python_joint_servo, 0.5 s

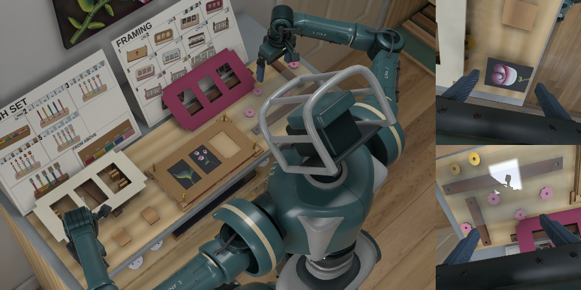R joints 84 60 -77 102 -91 99 -139, 457 -308 129, 0 0 -100, 0 100 0, 107. L joints 83 91 -92 110 -93 81 -71, 355 460 51, 1 0 -100, -100 0 -1, 100. Torso joints 381. Base. Camera -326 693 1588, 39 -39 -83, -67 -74 3
right.servo_j([1.467, 1.052, -1.339, 1.776, -1.590, 1.720, -2.424])
right.gripper.move(0.107)
left.servo_j([1.444, 1.580, -1.600, 1.913, -1.627, 1.414, -1.231])
left.gripper.move(0.100)
torso.move(0.381)
base.move(0.000, 0.000, 0.000)

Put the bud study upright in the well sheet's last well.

left.servo_j([1.405, 1.565, -1.624, 1.893, -1.646, 1.356, -1.241])
